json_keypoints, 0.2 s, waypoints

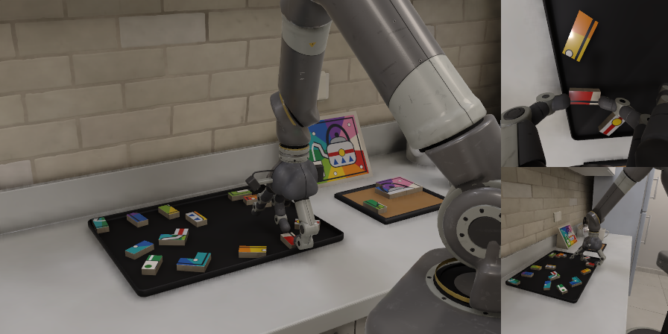R 489 -213 20, 2 -1 -100, 84 -54 3, 45, tips 0 -35 158, 30 124 157, 0 33 161, -30 124 157. Base. Camera -93 733 562, 55 -76 -33, -81 -58 -1
{"arm": {"points": [486.7, -211.5, 140.4, 461.9, -195.6, 19.5, 516.8, -230.8, 21.3], "thumb": [0.0, -35.4, 158.0], "index": [30.3, 124.4, 157.0], "middle": [0.0, 33.2, 160.5], "ring": [-30.3, 124.4, 157.2]}, "base": [0.0, 0.0, 0.000]}

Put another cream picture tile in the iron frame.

{"arm": {"points": [486.6, -211.4, 139.0, 468.7, -199.9, 18.3, 511.1, -227.0, 19.9], "thumb": [0.0, -35.8, 159.1], "index": [30.3, 117.9, 162.5], "middle": [0.0, 28.2, 159.5], "ring": [-30.3, 119.4, 161.2]}, "base": [0.0, 0.0, -0.001]}
